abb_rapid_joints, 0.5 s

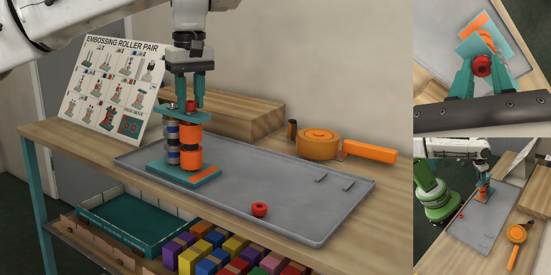R joints 42 110 -100 104 -72 76 166, 761 81 183, 0 0 -100, -95 31 0, 30. Torso joints 405. Camera 248 -585 432, 60 71 -37, 76 -64 0
MoveAbsJ [41.9,110.2,-100.3,104.1,-72.3,75.7,165.9], vmax, fine, tool0;
g_MoveTo 29.7;
Set_torso [405.4];

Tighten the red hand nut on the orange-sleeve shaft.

MoveAbsJ [41.9,110.2,-100.3,104.1,-72.2,75.8,166.1], vmax, fine, tool0;
g_MoveTo 44.7;
